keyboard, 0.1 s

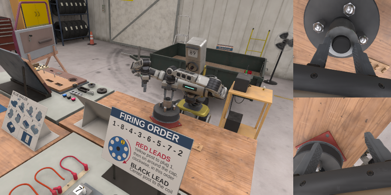R 13 633 1337, 0 100 0, -18 0 98, 80. L 198 647 1226, 0 100 0, 94 0 -33, 42. Base. Camera 865, 3 47 88, 100 -6 0

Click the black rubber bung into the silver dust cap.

L> r4
